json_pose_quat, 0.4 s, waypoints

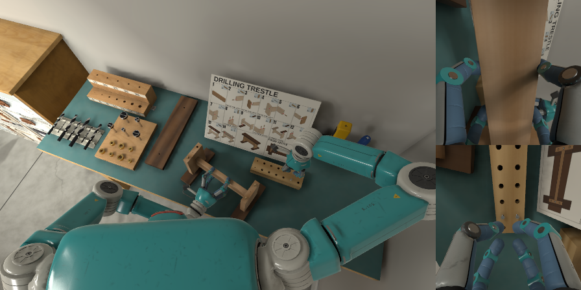R 349 -401 128, -1 0 -100, 31 -95 0, 20, tips 0 -17 123, 17 0 124, 0 17 123, -17 0 123. L 344 -127 88, 79 -62 -2, 44 54 71, 78, tips 0 48 123, 44 0 123, 0 -43 122, -49 0 122. Base. Camera 28 -166 1025, 44 4 -90, -4 -100 -7
{"right": {"position": [0.349, -0.401, 0.128], "rotation": [0.000, 0.988, 0.156, -0.003], "gripper": 0.020, "thumb": [0.000, -0.017, 0.123], "index": [0.017, 0.000, 0.124], "middle": [0.000, 0.017, 0.123], "ring": [-0.017, 0.000, 0.123]}, "left": {"position": [0.344, -0.127, 0.088], "rotation": [0.698, 0.477, 0.533, 0.046], "gripper": 0.078, "thumb": [0.000, 0.048, 0.123], "index": [0.044, 0.000, 0.123], "middle": [0.000, -0.043, 0.122], "ring": [-0.049, 0.000, 0.122]}, "base": [0.000, 0.000, 0.000]}

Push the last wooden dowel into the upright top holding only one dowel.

{"right": {"position": [0.347, -0.446, 0.110], "rotation": [0.001, 0.986, 0.166, -0.003], "thumb": [0.000, -0.016, 0.123], "index": [0.016, 0.000, 0.124], "ring": [-0.016, 0.000, 0.124]}, "left": {"position": [0.343, -0.127, 0.090], "rotation": [0.697, 0.480, 0.531, 0.044], "gripper": 0.063, "thumb": [0.000, 0.004, 0.107], "index": [-0.016, -0.004, 0.087], "middle": [0.008, 0.015, 0.084], "ring": [0.005, -0.004, 0.096]}, "base": [-0.001, 0.000, -0.001]}
